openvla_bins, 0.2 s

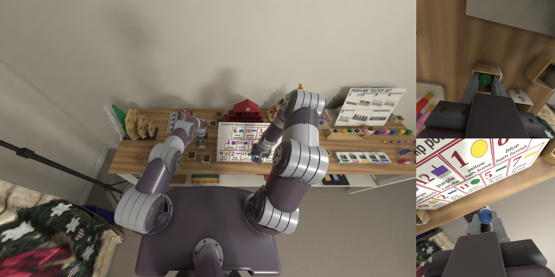R 289 119 842, 0 54 84, 97 21 -14, 28. L -49 32 1047, 1 55 83, -1 83 -55, 32. Base. Head 0 57. Camera 937, 0 -54 -84

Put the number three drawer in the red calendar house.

128 128 128 128 128 128 0 128 127 127 128 128 128 75 128 128 128 128 128
